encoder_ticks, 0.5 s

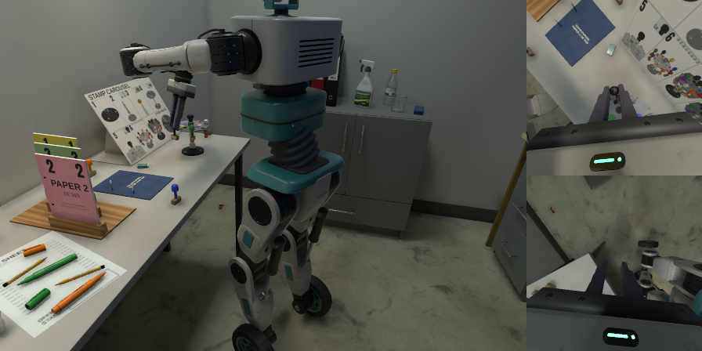R joints 96 62 -112 129 -98 76 -15, 340 -246 888, 0 0 -100, -99 13 0, 32. L joints 81 20 -90 88 74 -103 154, 480 136 902, 2 31 -95, 100 -7 0, 21. Torso joints 387. Base. Camera -627 837 1313, 60 -67 -44, -74 -68 2
3146,2753,779,3519,934,2914,1881,32,2974,2270,1025,3044,2890,872,3795,21,387,0,0,2048

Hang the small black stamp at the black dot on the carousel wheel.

3146,2754,779,3519,935,2913,1881,32,2970,2271,1028,3052,2892,869,3812,13,387,0,0,2048
